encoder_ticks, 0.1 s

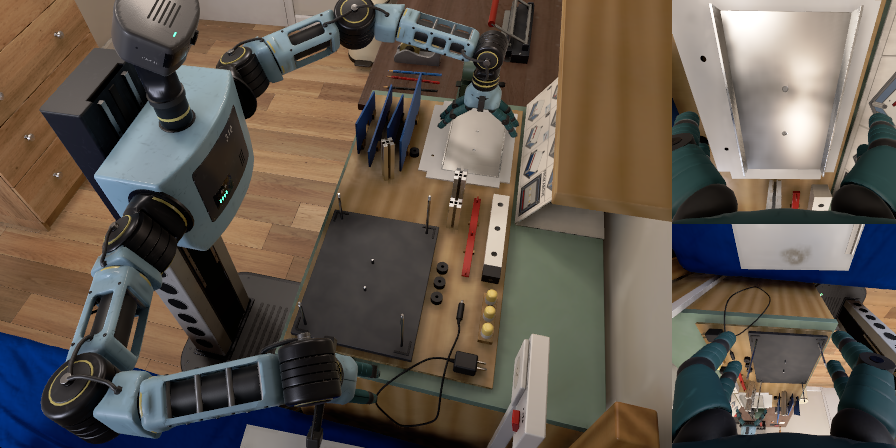R joints 120 75 -105 95 -63 98 19, 441 -347 1005, -3 32 -95, -100 -9 0, 100, tips 19 -58 131, 19 58 131, -19 58 131, -19 -58 131. L joints 105 43 -123 53 -68 79 4, 587 409 871, 0 0 -100, 100 0 0, 112, tips 19 89 117, 19 -88 117, -19 -88 117, -19 88 118. Torso joints 611. Base. Camera 588 -615 1793, -23 56 -79, 96 27 -9
3413,2900,854,3132,1330,3160,2262,100,19,-58,131,19,58,131,-19,58,131,-19,-58,131,3239,2539,652,2648,1279,2946,2096,112,19,89,117,19,-88,117,-19,-88,117,-19,88,118,611,0,0,2048

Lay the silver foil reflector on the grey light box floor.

3413,2900,854,3132,1330,3160,2262,100,19,-58,131,19,58,131,-19,58,131,-19,-58,131,3202,2533,653,2638,1278,2914,2092,112,19,89,117,19,-89,118,-19,-89,117,-19,89,117,611,0,0,2048
